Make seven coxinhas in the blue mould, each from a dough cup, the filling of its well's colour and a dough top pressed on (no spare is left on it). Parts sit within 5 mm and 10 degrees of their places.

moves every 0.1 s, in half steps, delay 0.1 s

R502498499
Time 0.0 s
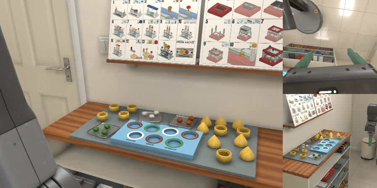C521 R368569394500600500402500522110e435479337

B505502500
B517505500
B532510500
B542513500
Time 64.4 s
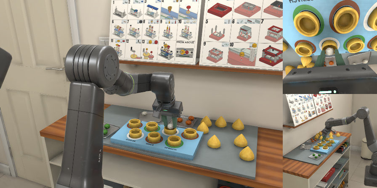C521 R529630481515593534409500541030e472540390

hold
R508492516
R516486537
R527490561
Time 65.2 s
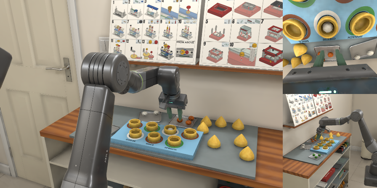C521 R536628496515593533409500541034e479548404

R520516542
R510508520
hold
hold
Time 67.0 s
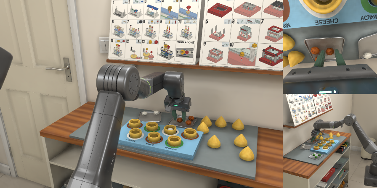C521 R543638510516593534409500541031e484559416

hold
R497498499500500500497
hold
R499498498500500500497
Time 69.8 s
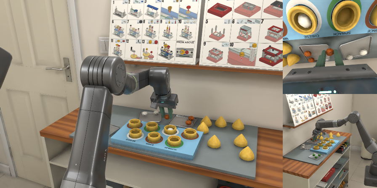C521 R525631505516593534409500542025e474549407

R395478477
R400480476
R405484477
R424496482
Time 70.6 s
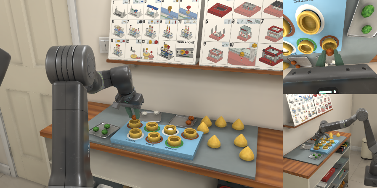C521 R491627498516593534409500542025e458540394

hold
hold
R502510499
R502520499500500500510
R501514497500500500509
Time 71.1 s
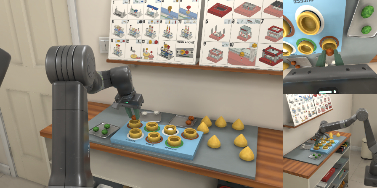C521 R491628498516593534409500542025e459540395

hold
hold
hold
hold
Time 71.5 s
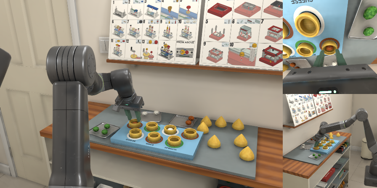C521 R491630498516593534409500542034e459541395

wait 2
R478492500495500503500
R454486498487500506500
R427490504478500509500
R408498509473500513500
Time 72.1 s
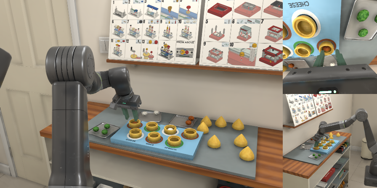C521 R486628498513594530409500542034e457541396

R399504512469500515500
R402506510469500515500
R424514508476500511500
R450518503484500508500
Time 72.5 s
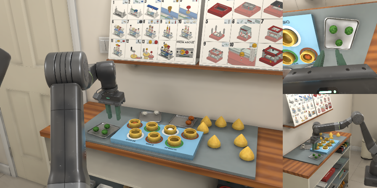C521 R465629500504600508409500542034e452547407

R476512499492500505500
hold
hold
hold
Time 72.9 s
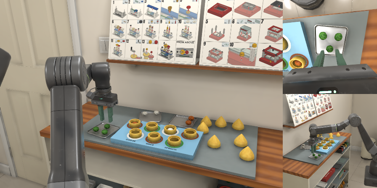C521 R458632501500600500409500542034e449550411

hold
hold
R502500499
R503500501
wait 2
R501498497
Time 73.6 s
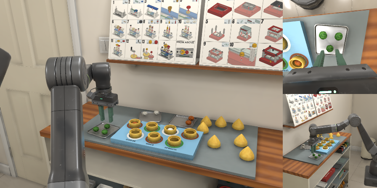C521 R459632501500600500409500542034e450550412

R501500497
R500512496
R498526494498498501497
R500532496
R501528497
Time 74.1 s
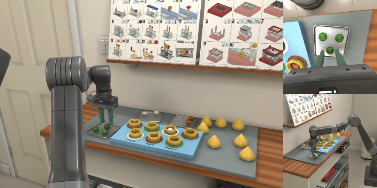C521 R458635501500600500409500541034e450551412

R501516497
hold
hold
R501498497500500500497
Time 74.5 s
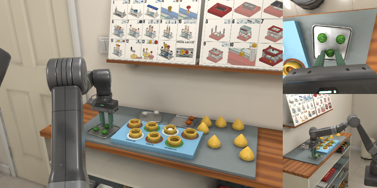C521 R458639500500600499409500541031e450552413

hold
R500498500500500500497
hold
R501498497
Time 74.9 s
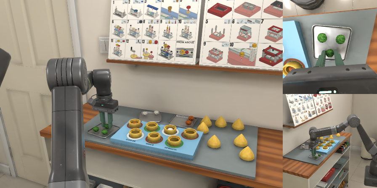C521 R458639501500600499409500541025e449552413

hold
hold
hold
R506474498
R516452495
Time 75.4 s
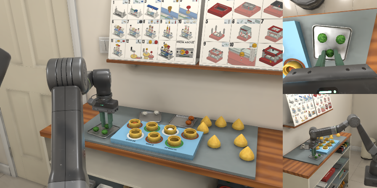C521 R458639500500600499409500541025e449552413

R545444485
R577450479
R596466477
R604482474
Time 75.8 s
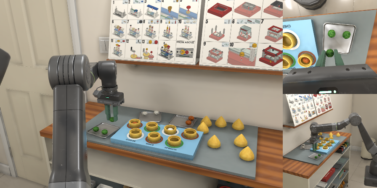C521 R468629498500600499409500541025e454549409

R608492472502500499500
R608494472
R606494473
R600498474
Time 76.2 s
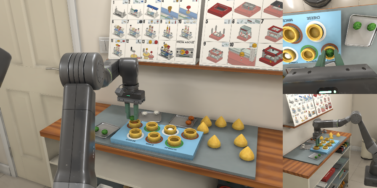C521 R491626492500600500409500541025e463547406

R577506479500502500500
R552510486
R525508491
R507502496
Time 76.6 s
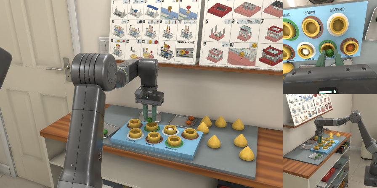C521 R507627489499600500409499542025e470548406

hold
hold
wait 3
R497498499
hold
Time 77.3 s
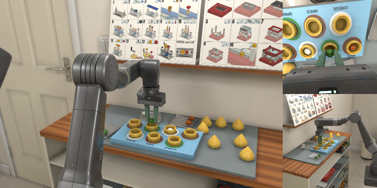C521 R509628488500600500409500542025e471548406

hold
hold
R498512497
R498522497499498498509
R499516498
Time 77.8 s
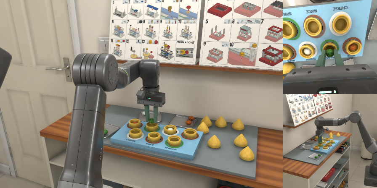C521 R509628488500600500409500542025e471548406

hold
R501498497
hold
hold
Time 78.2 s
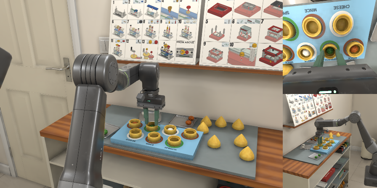C521 R509631488500600500409500541034e470549407

hold
R496492509505506497500
R493486523510510494500
R487486539512516490500
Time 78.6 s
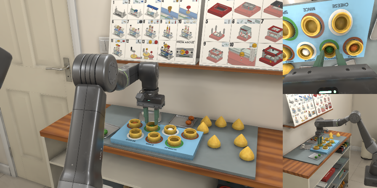C521 R509630490502600502410501544034e470548407

R486492552516520488500
R482498561519522485500
R482498568519524485500
R480498572519522485500
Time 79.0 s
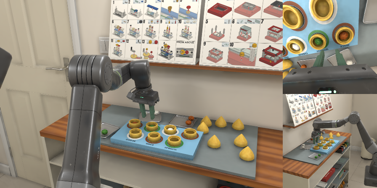C521 R506629502513598513418503557034e467549409

R480502572519522485500
R481500571519522485500
R482502568519522485500
R485504562519522485500
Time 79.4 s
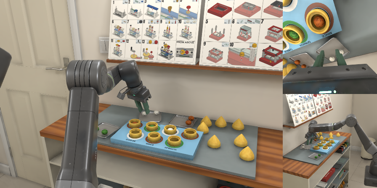C521 R502629518526594523429503571034e462554417

R488506555519522485500
R495510541516518488500
R500512526511512491500
R501506513
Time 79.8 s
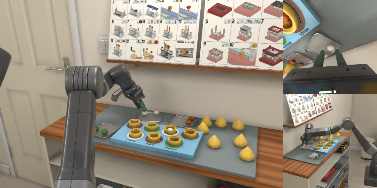C521 R499631529539588529441500581034e458560424

R499502503502502499500
R501498497
hold
hold
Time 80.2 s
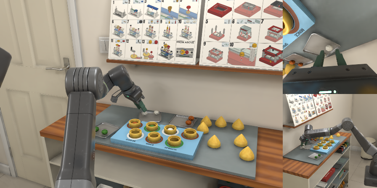C521 R500632530541587529442500582034e458562425

hold
R502498496
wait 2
R502500499
hold
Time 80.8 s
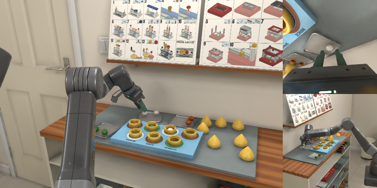C521 R500632530541587529442500582034e458561425

hold
R506510501
R510524505500500500497
R513530509
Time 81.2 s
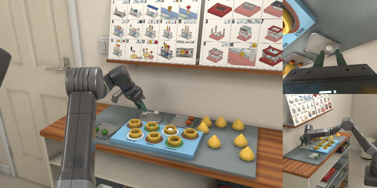C521 R500633530541587529442500582034e458562425

R512524507
R508514502
R503504498500500500497
hold
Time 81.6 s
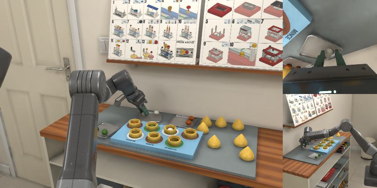C521 R503639532541587529442500582031e459565428

R499498498500500500497
hold
hold
hold
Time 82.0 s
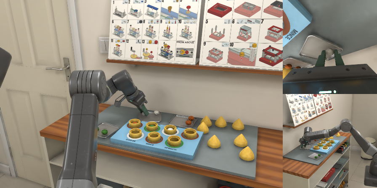C521 R503639532541587529442500582026e459565428

R492480488500494500500
R485464476500488500500
R478452455502484499500
R475454435500480500500
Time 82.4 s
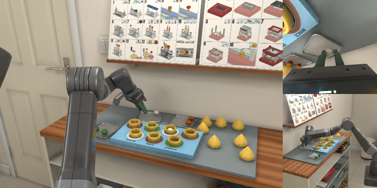C521 R501634528539587531437500578026e459561425

R480462416500478500500
R485478405500476500500
R487486402500476500500
R489488400498478501500
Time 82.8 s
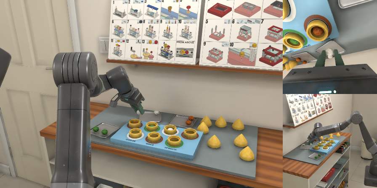C521 R496627510533586538425500566026e458547406

R491490399498478501500
R492492401500478500500
R489492405500478500500
R489496412498478501500
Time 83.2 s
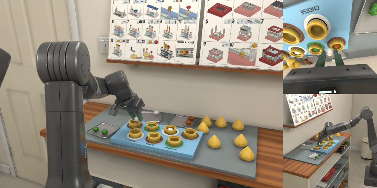C521 R494625488526586543415500552026e457536385

R494504431498482501500
R496510453500488500500
R497508476500494500500
hold
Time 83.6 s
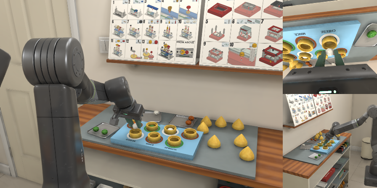C521 R492626475521586546409500542026e457532371

hold
hold
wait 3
R498498501
hold
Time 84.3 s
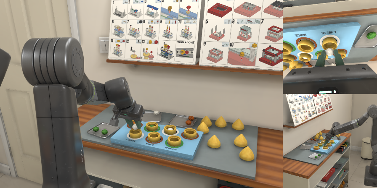C521 R492627475521586546409500541026e457532371

hold
hold
R501510497
R500520496498500501508
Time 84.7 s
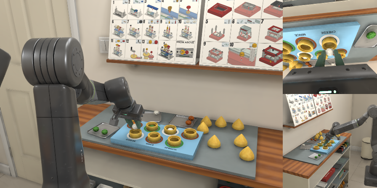C521 R492627475521586546409500541026e457532371

R499516498
hold
hold
hold
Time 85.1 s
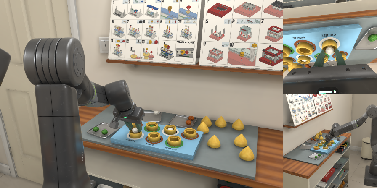C521 R492630475520587545409500541034e457533372

hold
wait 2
R484494501495500503500
R463488505487500506500
R441490516478500509500
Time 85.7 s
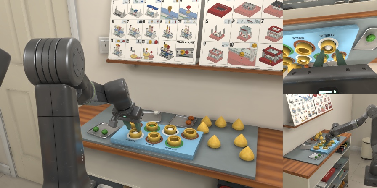C521 R490629475519588543409500541034e457533372

R425496524473500513500
R415500530469500515500
R413500531469498515500
R416504532469498515500
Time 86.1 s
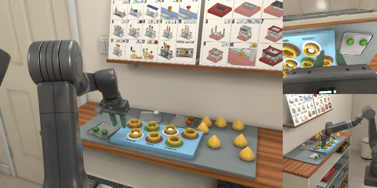C521 R473628481510597523409500542034e454535382

R426508528469500515500
R443514522474500512500
R464518514484500508500
R482510505492500505500
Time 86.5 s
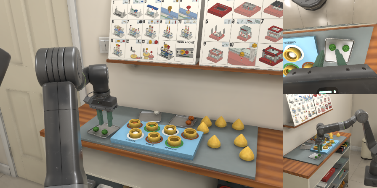C521 R460630487502600504409500541034e450542397

R496502498
R501498497500500500500
hold
R502502499
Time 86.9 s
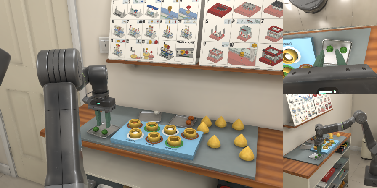C521 R457631488500600500409500541034e450543400

R503514498
R502526499500500500497
R502532499
R501530497500502500496
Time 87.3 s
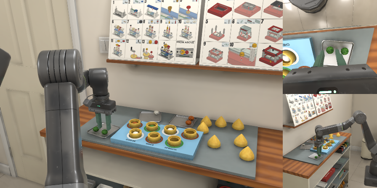C521 R457636488500600500409500541034e450544401

R501516497
hold
hold
R501498497500500500497
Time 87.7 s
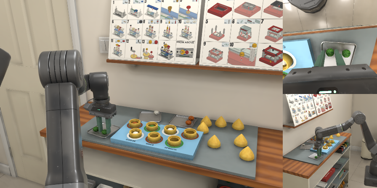C521 R457639488500600500409500542030e450544402

hold
R500500500500500500497
hold
hold
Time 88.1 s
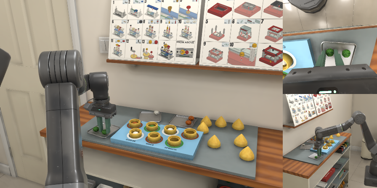C521 R457639488500600500409500542026e449545402

R501498497
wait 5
R501498497
hold
hold
R505478497
R512458492
R534448483
